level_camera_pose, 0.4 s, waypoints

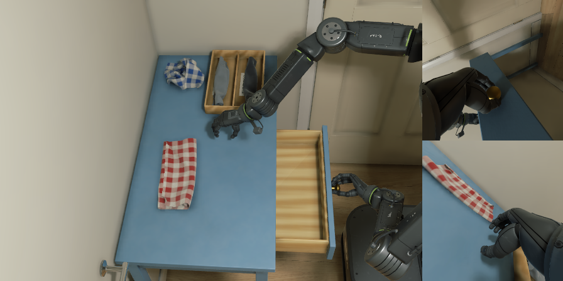R -56 1318 1024, -21 98 2, -97 -21 9, 39, tips 12 13 105, 18 65 106, 3 65 105, -11 66 102, -23 68 92. L 308 1450 871, -92 37 8, -9 0 -100, 11, tips 13 -28 104, 17 -52 105, 3 -51 104, -11 -49 102, -23 -51 92. Base. Camera 2154, -6 79 60, 100 8 0
R486830506479598502403479509039t500500500i500500500m500500500r500500500l500500500 L577862468408537508491500400011t500500500i500500500m500500500r500500500l500500500 B500500500

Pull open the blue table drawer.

R486830506480598502403480509040m500502500 L580863468408538507492500400000t505480492i500514496m501503498r500500501 B499500500
